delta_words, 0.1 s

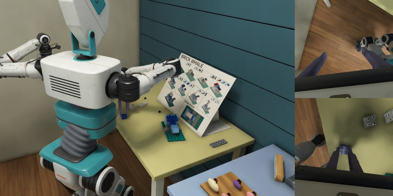R -131 757 1274, 0 100 0, 98 0 20, 29. L -585 595 1389, 0 100 0, 88 0 -48, 128. Base. Camera 1569, 1 45 89, 100 -1 0

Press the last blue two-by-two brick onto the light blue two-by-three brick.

R right 0 tipaway 0 L right 0 B500500500
